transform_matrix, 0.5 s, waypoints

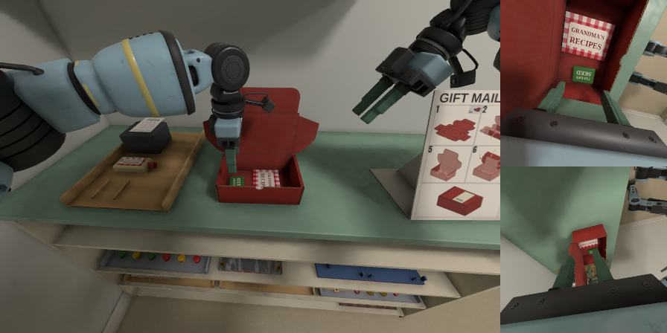R 599 -230 224, -1 50 -86, -100 0 1, 34. L 571 63 108, 0 -1 -100, -100 -2 0, 68. Base. Camera 223 4 380, 76 4 -65, 5 -100 0
right matrix: -0.003 -1.000 -0.011 0.599 -0.865 -0.003 0.502 -0.230 -0.502 0.011 -0.865 0.224; gripper: 0.034
left matrix: 0.018 -1.000 -0.004 0.571 -1.000 -0.018 -0.010 0.063 0.010 0.004 -1.000 0.108; gripper: 0.068
base: 0.000 0.000 0.000

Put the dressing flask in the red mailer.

right matrix: -0.003 -1.000 -0.010 0.599 -0.865 -0.002 0.502 -0.230 -0.502 0.011 -0.865 0.224
left matrix: 0.006 -1.000 -0.001 0.568 -1.000 -0.006 -0.010 0.233 0.010 0.001 -1.000 0.130; gripper: 0.076
